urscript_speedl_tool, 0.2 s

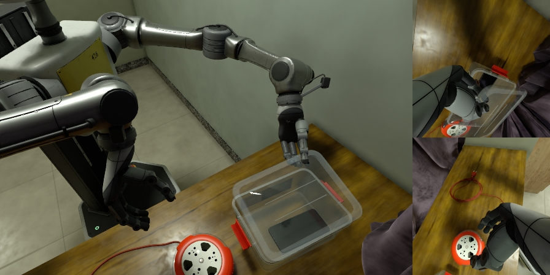R -134 442 247, 63 75 -20, -75 53 -39, 57, tips 13 14 134, 25 87 135, 6 88 135, -11 88 131. L 204 506 402, -2 16 -99, -6 -99 -16, 0, tips 17 -41 134, 25 -58 135, 5 -56 135, -11 -54 130. Camera 684, -6 71 70, 100 8 0

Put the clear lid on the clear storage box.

speedl(in_tool([0.000, 0.000, 0.000, 0.00, 0.00, 0.00]), a=5) # right
rq_move(114) # right
set_thumb([0.000, 0.000, 0.000]) # right
set_index([0.000, 0.000, 0.000]) # right
set_middle([0.000, 0.000, 0.000]) # right
set_ring([0.000, 0.000, 0.000]) # right
speedl(in_tool([-0.007, -0.064, 0.008, -0.05, 0.01, -0.12]), a=5) # left
rq_move(255) # left
set_thumb([0.000, 0.000, 0.000]) # left
set_index([0.001, -0.004, 0.005]) # left
set_middle([0.000, 0.000, 0.000]) # left
set_ring([0.000, 0.000, 0.000]) # left
